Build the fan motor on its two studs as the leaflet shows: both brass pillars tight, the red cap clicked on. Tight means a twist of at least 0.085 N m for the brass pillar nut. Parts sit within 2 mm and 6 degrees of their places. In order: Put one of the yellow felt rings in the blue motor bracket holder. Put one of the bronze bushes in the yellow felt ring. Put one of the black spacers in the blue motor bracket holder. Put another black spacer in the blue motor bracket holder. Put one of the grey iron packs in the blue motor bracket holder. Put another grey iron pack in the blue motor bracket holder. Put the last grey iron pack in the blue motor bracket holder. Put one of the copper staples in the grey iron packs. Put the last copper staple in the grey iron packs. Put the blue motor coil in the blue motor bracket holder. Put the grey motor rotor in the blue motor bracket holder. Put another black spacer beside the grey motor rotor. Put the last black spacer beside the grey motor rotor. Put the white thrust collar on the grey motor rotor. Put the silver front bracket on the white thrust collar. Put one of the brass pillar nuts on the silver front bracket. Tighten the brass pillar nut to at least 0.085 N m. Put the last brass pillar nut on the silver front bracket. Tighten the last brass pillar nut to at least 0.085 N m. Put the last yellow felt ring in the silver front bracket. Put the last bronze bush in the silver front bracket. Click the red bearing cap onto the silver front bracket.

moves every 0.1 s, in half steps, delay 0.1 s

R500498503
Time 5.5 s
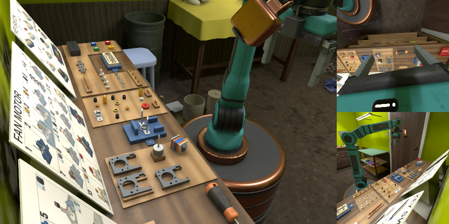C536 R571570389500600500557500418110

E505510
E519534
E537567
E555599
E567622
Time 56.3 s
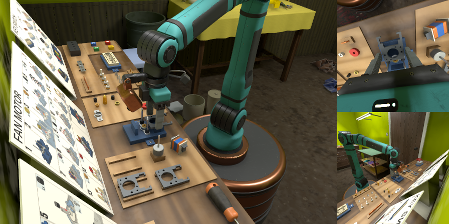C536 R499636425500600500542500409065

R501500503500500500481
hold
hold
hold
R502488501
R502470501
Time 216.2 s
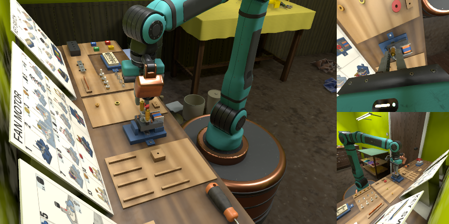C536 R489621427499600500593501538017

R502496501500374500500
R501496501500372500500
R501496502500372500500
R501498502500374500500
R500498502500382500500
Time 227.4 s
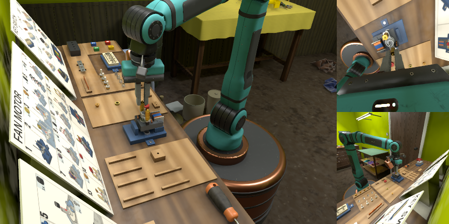C536 R490621427500600499402500482011

R500498502500588500500
R500498502500556500500
R500498502500528500500
hold
hold
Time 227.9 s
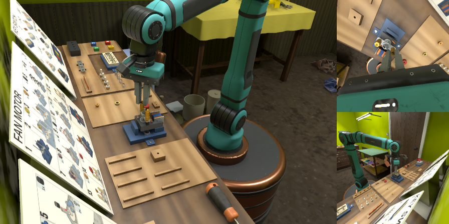C536 R490621427500600500405500531011

hold
R499498503500500500514
R499498503500500500505
R501498502
hold
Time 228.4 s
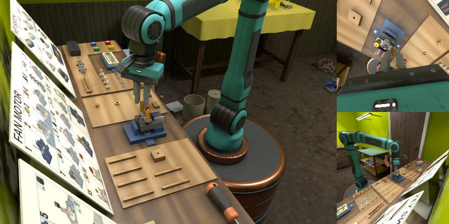C536 R489621427500600500405500532016

R503490501
R501480502
R498472505
R492470513
R483476525
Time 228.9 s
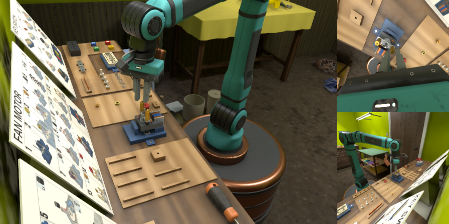C536 R489618427500600500405500532016

R473486539500498500500
R459494554500498500507
R446498571500496500500
R437502582
R432508587501496502500
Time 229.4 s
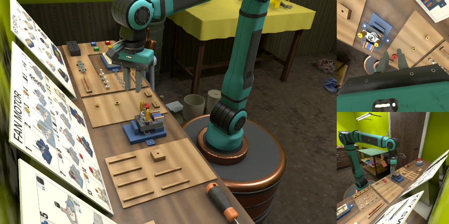C536 R480616438501600499405501530023

R434526584501496502500
R442548575501494502500
R457568559
R470582540502496501500
R484582523
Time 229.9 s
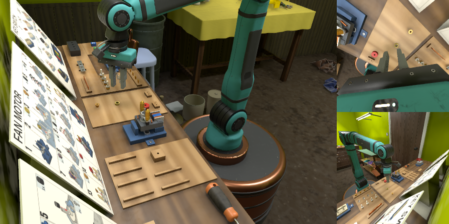C536 R467626455500600499404501527023

R493568510
R500544506
R501520502
R502506501
hold
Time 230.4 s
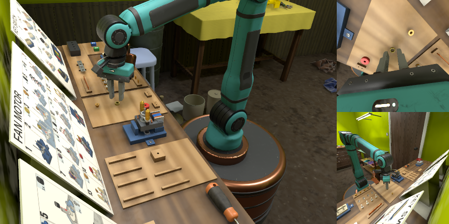C536 R465638457500600500403500526023

hold
R502504501
R502510501
R502514501
R502514501
R502512501
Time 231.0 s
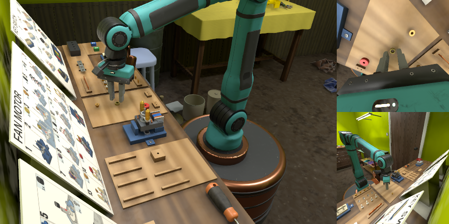C536 R466640457500600500403500526023

R502510499
R502508499
hold
hold
R501498502
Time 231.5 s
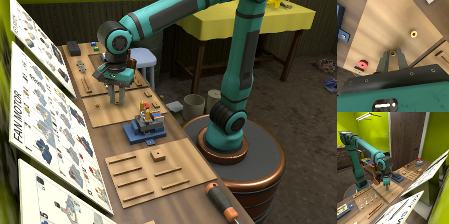C536 R466642457500600500403500526023

R501498502500498500488
hold
hold
hold
hold
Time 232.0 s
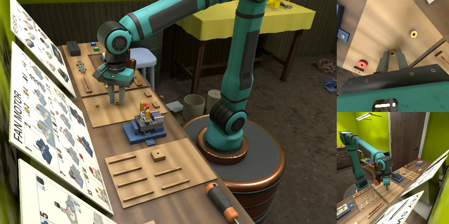C536 R466642457500600500403500525018

hold
R502488499500498500500
R502468499500494500500
R505442497498484501500
R508420492498474500500
R515410482500464500500
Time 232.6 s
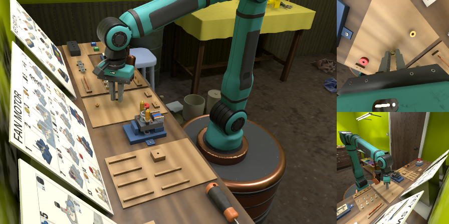C536 R466638457500600500402500521015

R524412474500460500500
R532424462500458500500
R540436452500460500500
R545454441500460500500
R550470436500458500500
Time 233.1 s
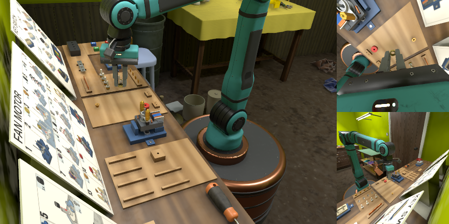C536 R471620450500600500400500491015

R553482433500458498500
R554490430498458498500
R557496427498460499500
R559498426498460499500
R554500432498464499500
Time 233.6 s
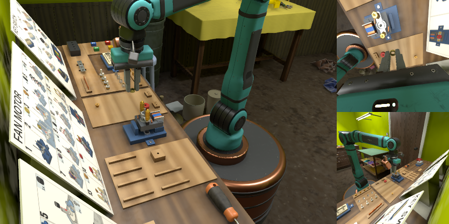C536 R483616434500600500409500459015

R543502444498472499500
R530510462498480499500
R519518479500488500500
R511518491500492500500
R504512498
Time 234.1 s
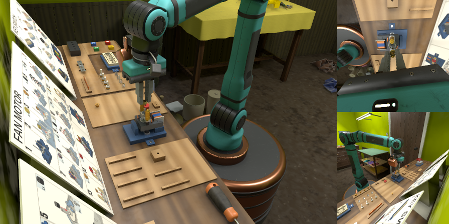C536 R492618422500600500419500441015

hold
hold
hold
R502502501
R502506501
R502514501
